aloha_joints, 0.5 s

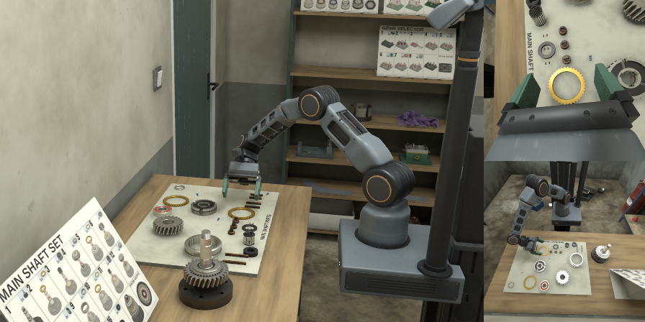R joints 34 47 85 41 85 39, 500 -146 85, 1 79 -62, 100 -1 0, 94. Torso joints 528. Base. Camera 269 1510 793, 13 -93 -34, -99 -15 2
[0.592, 0.821, 1.483, 0.723, 1.480, 0.674, 1.00, 0.528, 0.000, 0.000, 0.000]

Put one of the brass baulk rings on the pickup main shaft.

[0.590, 0.873, 1.501, 0.729, 1.426, 0.629, 1.00, 0.528, 0.000, 0.000, 0.000]
